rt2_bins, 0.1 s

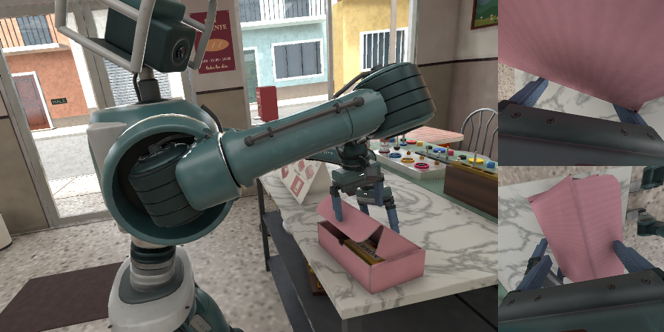R 483 -16 165, 11 2 -99, -99 -3 -11, 110. L 594 39 55, 4 -31 -95, -2 95 -31, 110. Base. Camera 69 -612 530, 21 93 -30, 96 -25 -11

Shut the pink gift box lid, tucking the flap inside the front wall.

0 132 128 121 129 123 127 0 128 128 128 128 128 128 0 128 128 128
